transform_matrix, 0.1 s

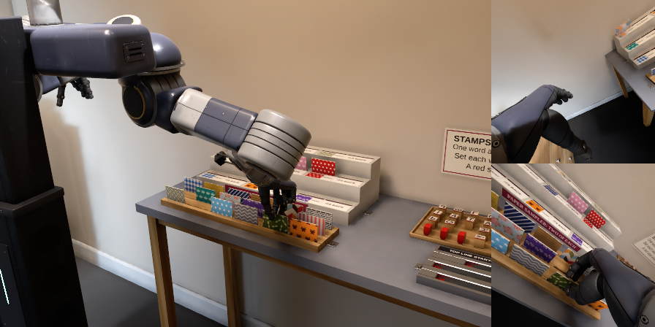R 358 -326 65, 6 -1 -100, 99 -14 6, 12, tips 15 33 124, 24 60 126, 6 61 125, -10 40 66, -21 39 59. L 372 349 320, 0 0 -100, -100 0 0, 96, tips 15 12 123, 21 -106 124, 4 -106 125, -13 -107 122, -28 -104 102. Base. Camera -626 -808 589, 82 47 -33, 48 -88 -5
right matrix: 0.140 0.988 0.061 0.358 0.990 -0.139 -0.011 -0.326 -0.002 0.062 -0.998 0.065; gripper: 0.012; thumb: 0.015 0.033 0.124; index: 0.024 0.060 0.126; middle: 0.006 0.061 0.125; ring: -0.010 0.040 0.066; little: -0.021 0.039 0.059
left matrix: 0.000 -1.000 -0.003 0.372 -1.000 0.000 0.002 0.349 -0.002 0.003 -1.000 0.320; gripper: 0.096; thumb: 0.015 0.012 0.123; index: 0.021 -0.106 0.124; middle: 0.004 -0.106 0.125; ring: -0.013 -0.107 0.122; little: -0.028 -0.104 0.102
base: 0.000 0.000 0.000

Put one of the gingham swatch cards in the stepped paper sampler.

right matrix: 0.139 0.988 0.061 0.359 0.990 -0.139 -0.011 -0.326 -0.002 0.062 -0.998 0.059; gripper: 0.013; middle: 0.006 0.060 0.125; ring: -0.010 0.040 0.065
